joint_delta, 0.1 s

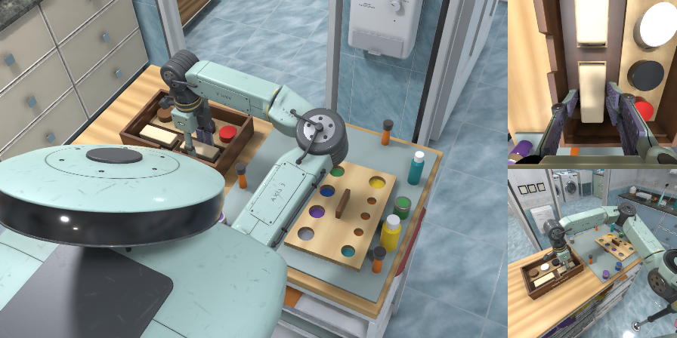R joints 19 109 -84 105 -71 91 -4, 611 279 48, 0 0 -100, 100 1 0, 48. Torso joints 619. Base. Camera -87 -342 997, 55 36 -75, 48 -88 -8

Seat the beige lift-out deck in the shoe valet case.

R500506507496507506498500 B500500500
